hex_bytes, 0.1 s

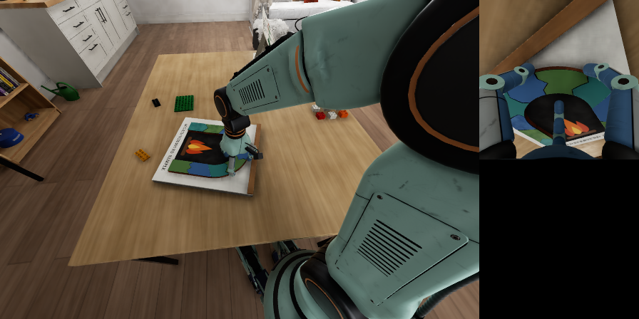R -12 475 330, 0 100 1, -96 0 -29, 81, tips 0 -49 147, 42 24 146, -42 24 147. Base. Head -26 54. Camera 522, 0 81 58, 100 0 0

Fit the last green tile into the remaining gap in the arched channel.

76882E7487CE76080E5E2800800800800800800800800800800800800800800
